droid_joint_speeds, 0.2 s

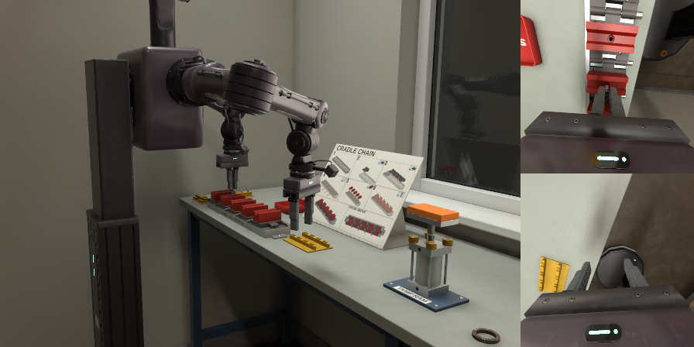R joints 102 98 -118 131 -79 -12 7, 283 -370 130, 0 0 -100, -90 -43 0, 59. L joints 95 58 -115 119 -70 -8 -121, 382 234 109, 0 0 -100, -100 1 0, 8. Torso joints 784. Base. Camera -405 -1378 471, 48 86 -17, 87 -49 0

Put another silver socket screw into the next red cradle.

[0.00, 0.00, 0.00, 0.00, 0.00, 0.00, 0.00, 0.46, -0.05, -0.02, -0.02, -0.04, 0.05, -0.04, -0.02, 1.00, 0.000, 0.000, 0.000, 0.00]
